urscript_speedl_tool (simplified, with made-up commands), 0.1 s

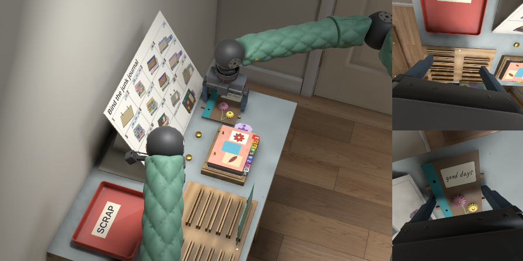R 132 1512 1341, 0 100 0, 95 0 -32, 110. L -35 1360 889, 0 100 0, 48 0 88, 110. Base. Camera 1524, 2 78 63, 100 -3 0

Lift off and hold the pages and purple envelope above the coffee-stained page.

right: speedl(in_tool([0.005, 0.005, -0.153, 0.00, 0.00, 0.00]), a=5)
right: rq_move(0)
left: speedl(in_tool([0.000, 0.000, 0.000, 0.00, 0.00, 0.00]), a=5)
left: rq_move(0)
set_base([0.000, 0.000, 0.00])
